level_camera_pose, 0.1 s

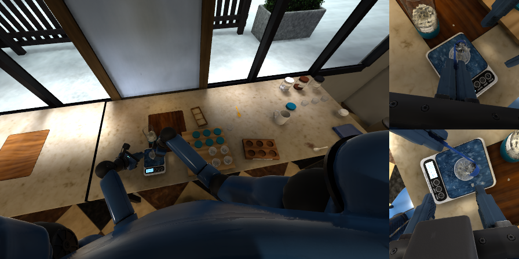R -214 763 328, -42 91 0, -1 0 100, 66. L -308 765 314, 32 74 60, 84 8 -54, 6. Base. Head -10 57. Camera 922, 0 84 54, 100 0 0
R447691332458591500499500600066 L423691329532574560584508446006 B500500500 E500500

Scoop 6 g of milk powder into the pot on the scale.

L423691328532574559584508446000
